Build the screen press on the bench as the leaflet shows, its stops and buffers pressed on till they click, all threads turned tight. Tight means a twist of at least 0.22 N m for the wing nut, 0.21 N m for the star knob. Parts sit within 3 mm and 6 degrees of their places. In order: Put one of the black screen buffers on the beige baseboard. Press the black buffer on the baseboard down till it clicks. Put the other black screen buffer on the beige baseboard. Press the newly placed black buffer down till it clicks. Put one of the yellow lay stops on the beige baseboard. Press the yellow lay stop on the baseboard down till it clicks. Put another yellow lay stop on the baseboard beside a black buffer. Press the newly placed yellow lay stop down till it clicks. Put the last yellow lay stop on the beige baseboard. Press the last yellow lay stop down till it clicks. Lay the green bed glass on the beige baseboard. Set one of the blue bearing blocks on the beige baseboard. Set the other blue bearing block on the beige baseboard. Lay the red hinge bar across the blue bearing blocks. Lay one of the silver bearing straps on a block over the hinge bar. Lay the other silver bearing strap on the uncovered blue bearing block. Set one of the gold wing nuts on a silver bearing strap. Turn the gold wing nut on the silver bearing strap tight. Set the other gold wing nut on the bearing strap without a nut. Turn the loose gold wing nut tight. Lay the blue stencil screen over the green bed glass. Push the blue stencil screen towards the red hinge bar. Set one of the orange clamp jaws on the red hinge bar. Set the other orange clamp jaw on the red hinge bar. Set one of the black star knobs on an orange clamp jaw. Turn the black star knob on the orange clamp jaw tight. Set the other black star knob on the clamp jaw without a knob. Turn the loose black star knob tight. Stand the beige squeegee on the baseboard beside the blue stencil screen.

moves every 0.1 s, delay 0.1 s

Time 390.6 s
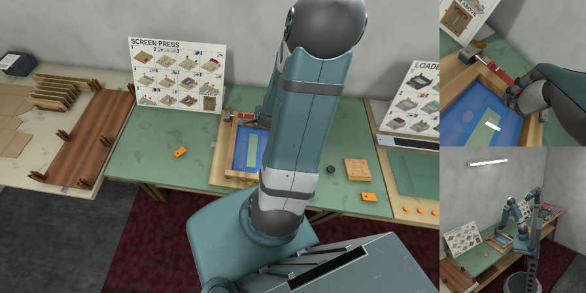C560 R539677378497600500516500599000t516546622i524552625m504546623e536542321

Rt498453503i494547500m500494459
Rt498454502i495541498m500502463
Rt500464498i494527495m501508477
Ri496512496m501504493
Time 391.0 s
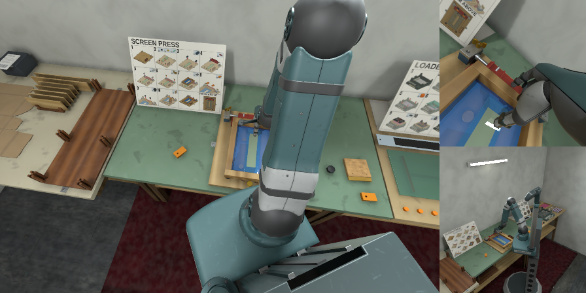C560 R539677378497600500516500599053t515502626i519599626m505540580e536542321

Rt500490497m501502497
Ri498501499m501501498
hold
R503500500500501500500t499511501i499493500
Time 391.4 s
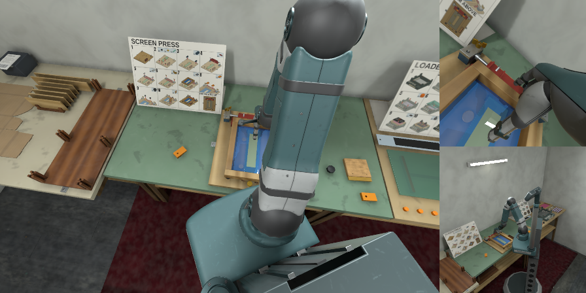C560 R539677378497600500516500599070t515488623i516602625m506544575e536542321

R513492500500504501500t500518502i500489501
R526485499500508501500t500517501i500489500
R541485497501513501500t500502500i500496500
R552489494501517502500t500509500i500492500m500500498
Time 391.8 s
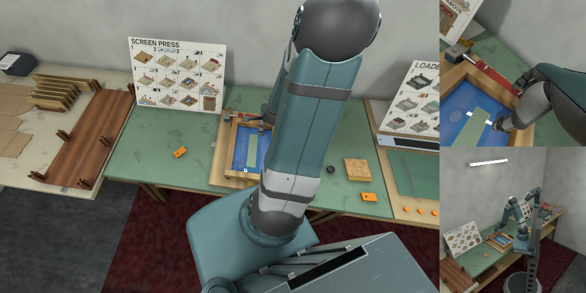C560 R546673378496600501524500597048t515504624i515591626m506544575e537540317

R557494491501518502500t500503500i500496500m500500499
R558496488501518501500t500513500i500492500m500500499
R559498484501518501500t501522498i501481499m500500497
R558499480501519501500t500498500i500501500m500500501
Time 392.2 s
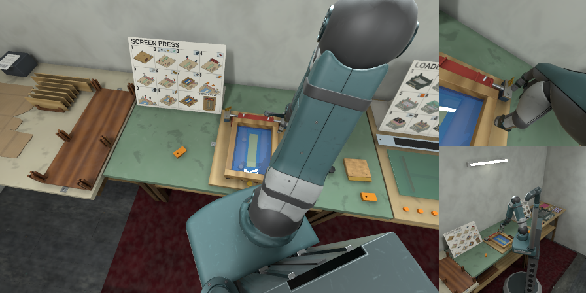C560 R568669374494600504548499588037t515512624i515584626m506544573e545538312

R557501476501519501500
R556502473501518501500
R555503470501518501500
R553503468501518501500
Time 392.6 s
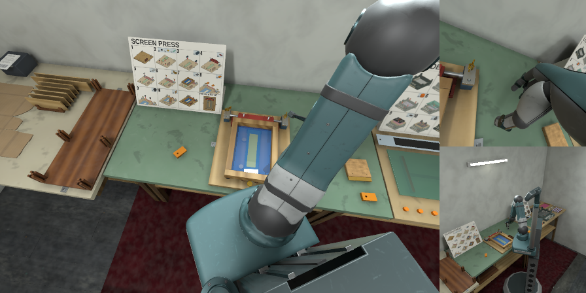C560 R590669365493599507570500572041t515508625i515586626m506544574e553539308

R551504464501518501500
R549505461501518500500
R547505458501517500500
R544506456501517500500
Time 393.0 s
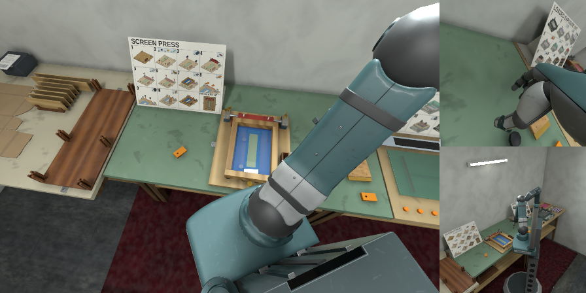C560 R609670352494599511586500552043t515507624i515586626m506544574e561540304

R541506454501518500500
R539507452501518500500
R537508450501517500500
R534509449501517500500
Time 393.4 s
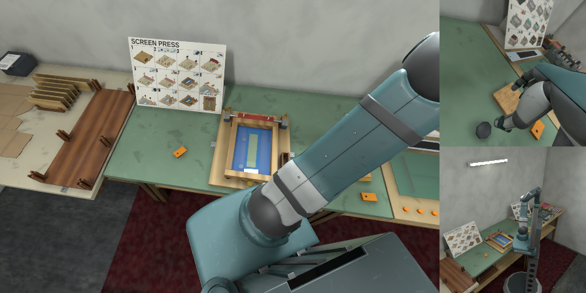C560 R626672334496599515596500529043t515507624i515586626m506544574e569541298

R530511447501517500500
R527513446501517500500
R524515446501516500500
R519516450501515500500
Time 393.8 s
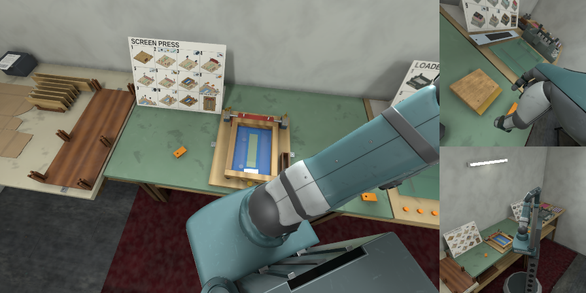C560 R637676314499598518600500505043t515507624i515586626m506544574e577544291

R513518461501511500500
R508517474500507499500
R504512486
hold
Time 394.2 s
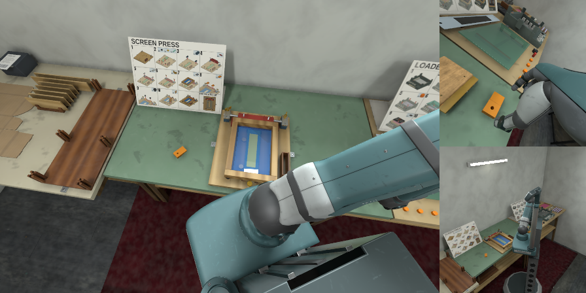C560 R642683301501598519600500491043t515507624i515586626m506544574e584549285

R500502498
hold
hold
R500502501
R500506506501500500500
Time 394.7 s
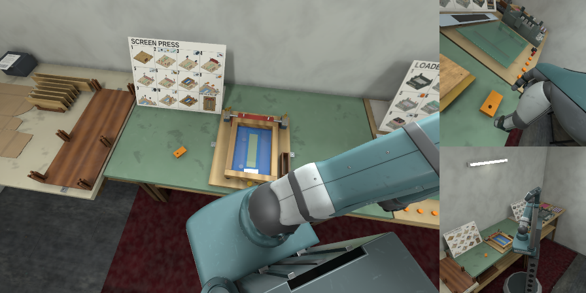C560 R643683300502598519600500491043t515507624i515586626m506544574e585550285

R501511512502499500500
R502515512
R501516509
R500516506500499500500
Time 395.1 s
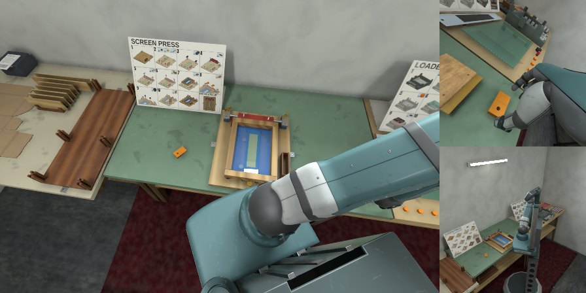C560 R643688304501598520600500492043t515507624i515586626m506544574e588553287

R500513504500499500500
R500508502
R499504501
hold
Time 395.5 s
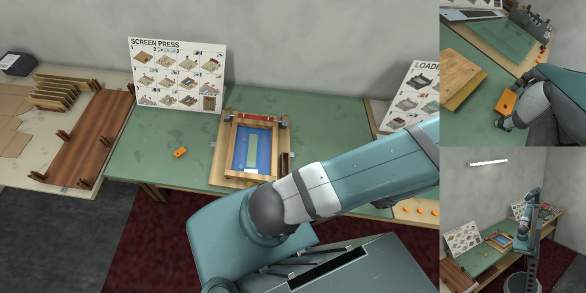C560 R643692305501598520600500493043t515507624i515586626m506544574e592557288

hold
Rt500504500i500496500
hold
Rt500504500
Rt500504500i500496500
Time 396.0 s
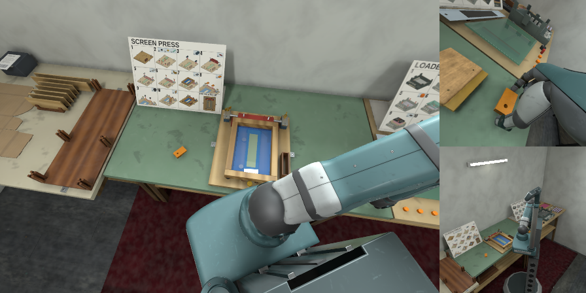C560 R643692305501598521600500493038t515511624i515583626m506544574e592557289

Ri500496500
Rt500503500i500496500
Rt500503500i500495500
Rt500504500i500495500
Rt500501500i500498500
Rt500505499i500496499m500500497
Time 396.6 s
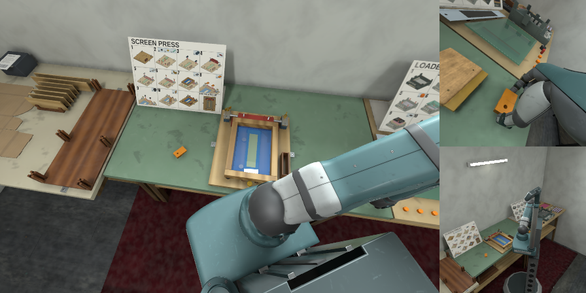C560 R643692305501598521600500493032t515514625i515578626m506544574e592557289

hold
Rt500506499i500494499m500500497
Rm500500497
Rm500500497
Rm500500497
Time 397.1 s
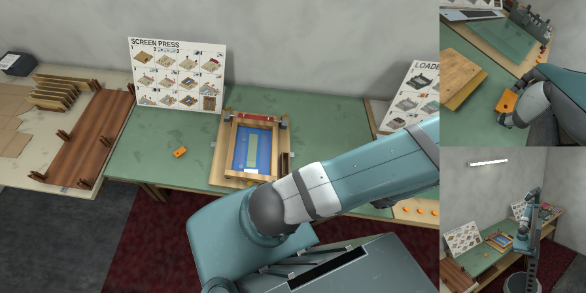C560 R643692305501598521600500493031t515515624i515578625m506544570e592557289

R500499500
R501491500m500500498
R500481500
R500471500
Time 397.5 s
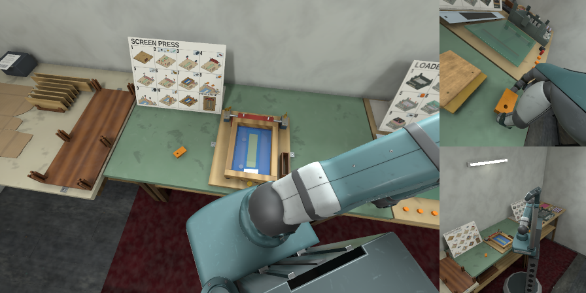C560 R643689305501598521600500493031t515515624i515578625m506544567e591556288

R500464500
R500458500
R500455500
R500461500
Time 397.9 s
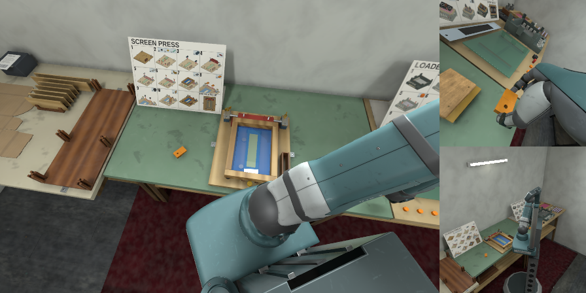C560 R643673305502598521600500493031t515515624i515578625m506544567e579545286

R499473500
R500486501
hold
hold
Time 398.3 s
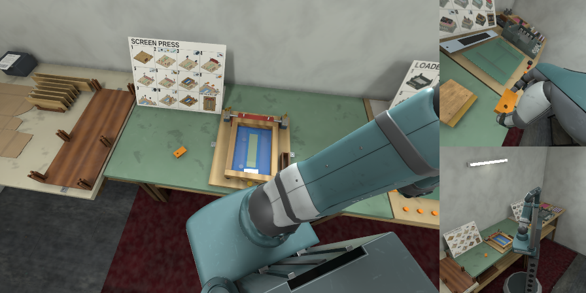C560 R643663305501598521600500493031t515515624i515578625m506544567e568538284

hold
B500500496
B500500485
B500500470
B500500455
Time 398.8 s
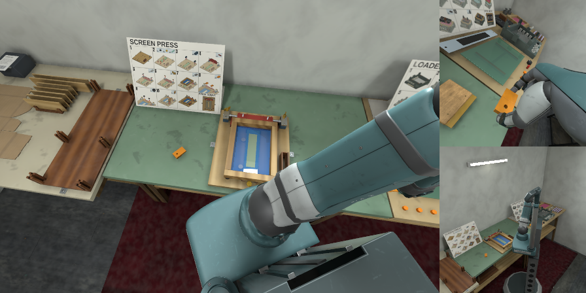C560 R643663305501598521600500493031t515515624i515578625m506544567e568538284

B500500443
R500501499 B500500434
B500500428
B500500425
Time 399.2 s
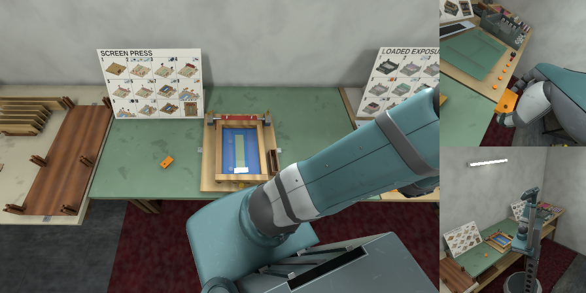C560 R643663305501598521600500493031t515515624i515578625m506544567e568538284

B500500426
B500500432
B500500440
B500500451
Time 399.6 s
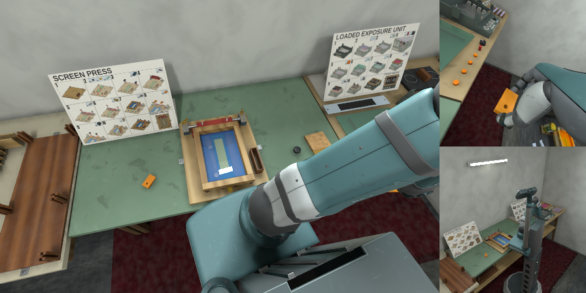C560 R643663305501598521600500493031t515515624i515578625m506544567e568538284

R500501500 B500500465
B500500481
R500501501
hold
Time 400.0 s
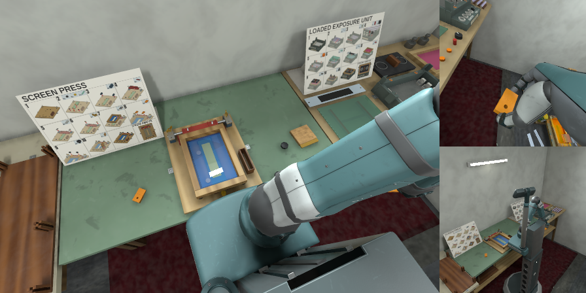C560 R643663305501598521600500493031t515515624i515578625m506544567e568538284

hold
hold
B499500500
B490500502
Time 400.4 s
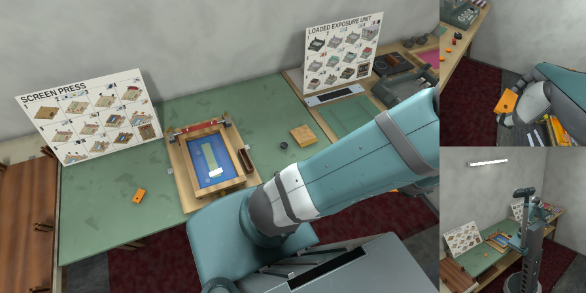C560 R643663305501598521600500493031t515515624i515578625m506544567e568538284

B476500507
B465500511
B465500511
B475500508
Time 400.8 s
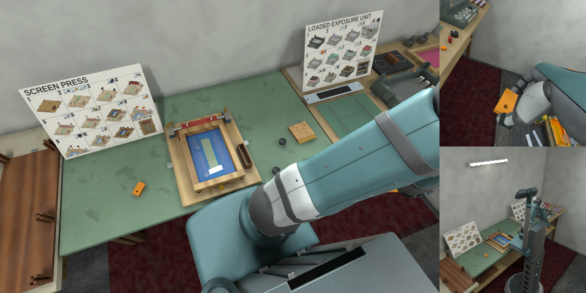C560 R643663305501598521600500493031t515515624i515578625m506544567e568538284

hold
hold
hold
hold
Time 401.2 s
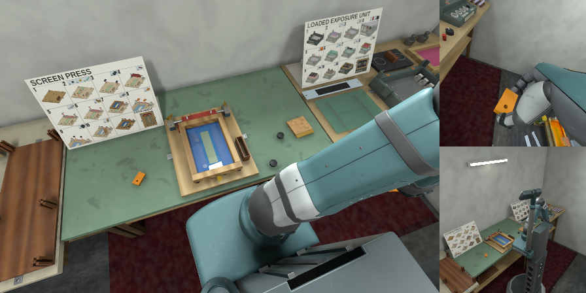C560 R643663305501598521600500493031t515515624i515578625m506544567e568538284

hold
hold
hold
R491498505497495501500
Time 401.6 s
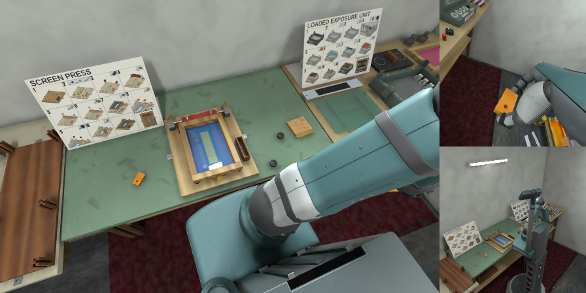C560 R643663305501598521600500493031t515515624i515578625m506544567e568538284

R481494510493488503500
R468493518489479504500
R459496523486473506500
R453498527484468506500
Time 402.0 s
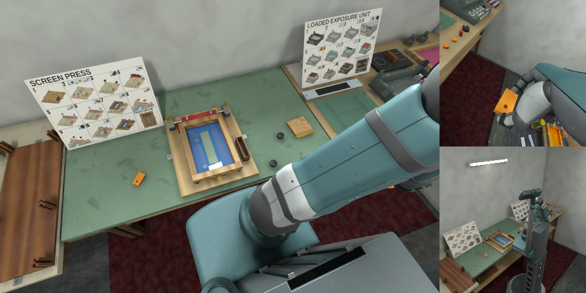C560 R636661309495599511600504509031t515515624i515578625m506544567e563536284

R451499529484465506500
R450500529485463506500
R450501529485463506500
R450502529487462505500
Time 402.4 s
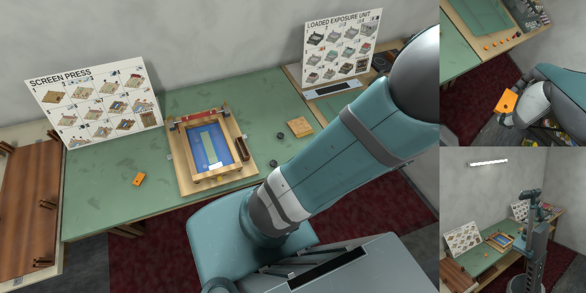C560 R616660318489598484583518552031t515515624i515578625m506544567e553533286

R451503528487462505500
R451503527488462504500t499505500i501494500m500500499
R452503527489462504500
R452503525490462503500
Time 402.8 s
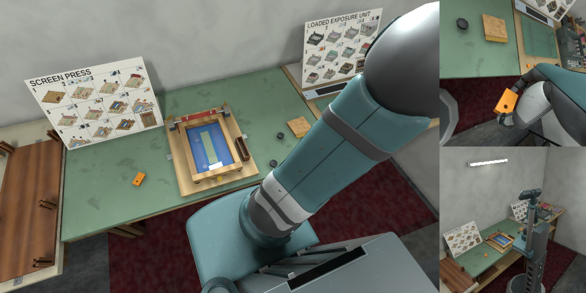C560 R597660327498592462544535583031t515514624i515578625m506544567e547532289

R452503524490461503500
R452503523490461503500
R453503523490461503500
R453504522491461503500
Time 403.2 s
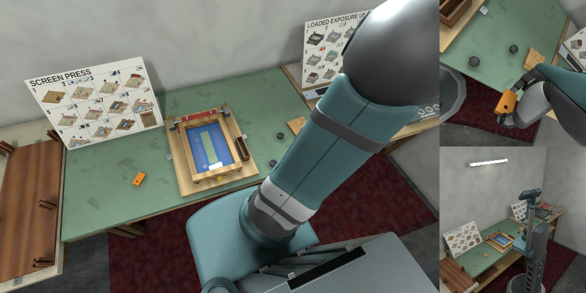C560 R579661335519586453493549587031t514514624i515577626m506544566e543532293

R453504520491461502500
R454504519491461502500
R455504518491462502500
R456504517491461502500
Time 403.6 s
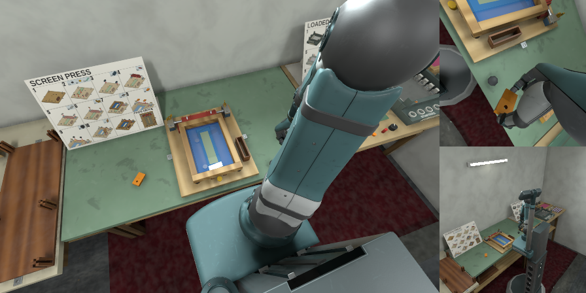C560 R562662344542581460448558563031t514514624i515577626m506544566e539533299

R456504517492461502500
R457504517492461502500t501506499
R458504517491461502500
R458504518490461503500
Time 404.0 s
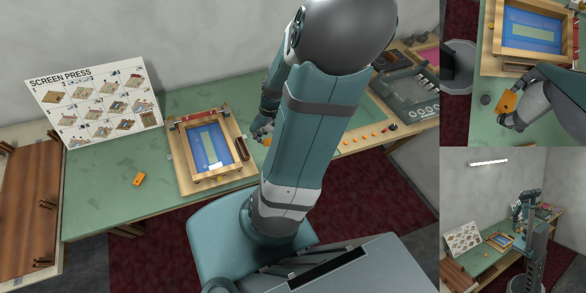C560 R544663351557579478423561518031t514514624i515577626m506544566e533535307

R458504518490461503500
R458504519490462503500
R457504520490462504500
R456505521489462504500
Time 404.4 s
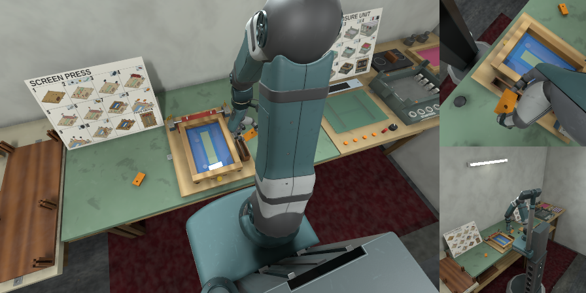C560 R526663359560580500425557466031t514515624i515577626m506544566e524539316

R455505522488463504500
R454505522487464505500
R453505523486465505500t501505500
R453506524486466506500
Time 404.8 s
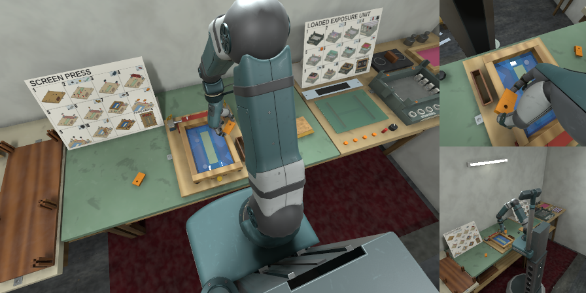C560 R506665369551585517453543423031t514515624i515577626m506544566e512547326

R452506525485467506500
R452506525485469506500
R452507524485471507500
R455509523485474507500
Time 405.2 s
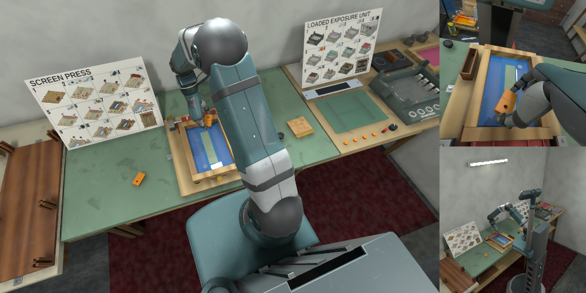C560 R485667379535592518493521403031t514514624i515577626m506544566e499562335

R459509521486477506500
R469510516490483505500
R479510511493489504500
R490507505497495502500
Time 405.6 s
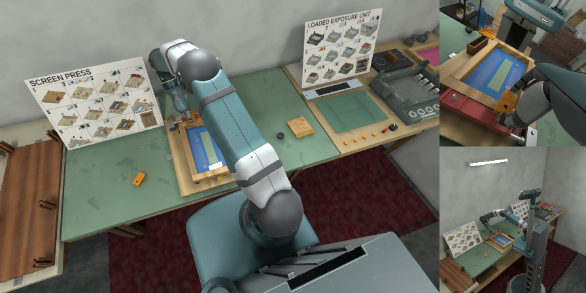C560 R468670387522597508525502403031t515514624i515577626m506544566e488581342

hold
R499501500
hold
Rt502506500
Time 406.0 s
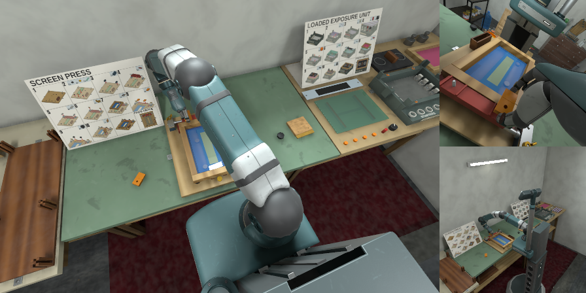C560 R465672388521598506529500404031t515514624i515577626m506544566e486585343

R500504500500500500500
R499507499
R499509499
R499507500
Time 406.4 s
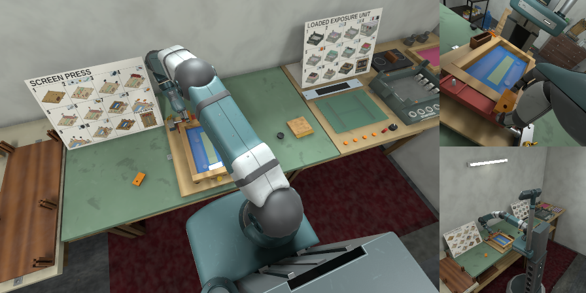C560 R464673388521598507529500404031t516514624i515577626m506544566e486586343

R500504500499500500500
hold
hold
R500506501
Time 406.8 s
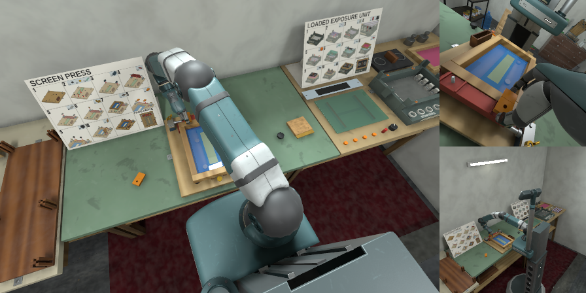C560 R464675388521598506530499405031t516514625i515577626m506544566e486588344

R500510502t499505499
R500510502
R499507501
hold
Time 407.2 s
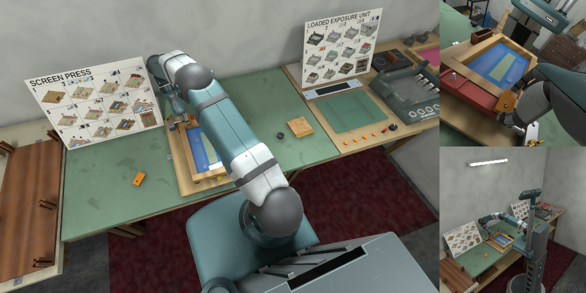C560 R464677388521598506530499405031t515515624i515578626m506544566e485590344

hold
hold
R500502500t500502500i500496500
Rt500499500i500499500
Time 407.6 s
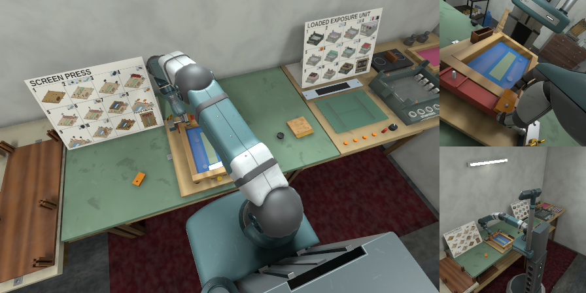C560 R464678388521598506530499405031t515515624i515578626m506544566e485590345

Rt500498500i500502500
Rt500496500i500504500
Rt500494500i500506500m500500502
Rt500496500m500499505
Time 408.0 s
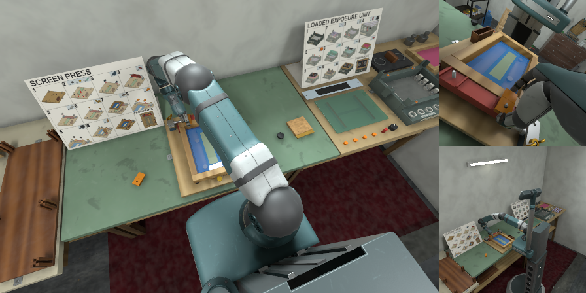C560 R464679388521598506530499405034t515513624i515581626m506544566e485590345

Ri500502499m500500506
Rm500500505
R499498500500500500500m500500504
R497492499
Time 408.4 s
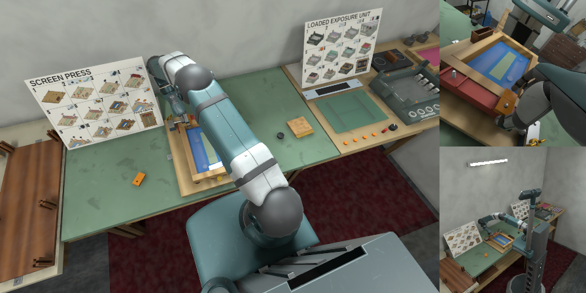C560 R464679388521598506530499405040t515509624i515585625m506544572e485590345

R496488499500499500500
R495488499
R496491499500499500500
hold
